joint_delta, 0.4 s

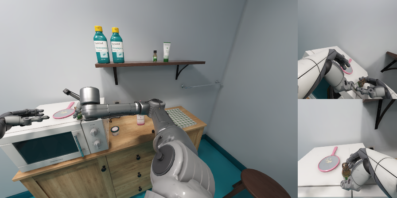R joints 45 72 -34 124 37 -88 127, 684 -365 1111, 57 33 -75, 50 -87 0, 48, tips 13 19 134, 26 83 136, 7 83 135, -11 43 71. L joints 71 19 -38 76 -118 40 -102, 694 -227 1173, -8 -95 -31, -100 9 0, 48, tips 13 -19 134, 26 -83 136, 6 -83 135, -11 -44 72. Torso joints 692. Camera 96 -86 1425, 39 -83 -41, -91 -43 0

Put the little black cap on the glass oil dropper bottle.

R491522521519520497500501t500501500i500500500m500499500r500500500 L500500500501499500501500t500500500i500500500m500500500r500500500
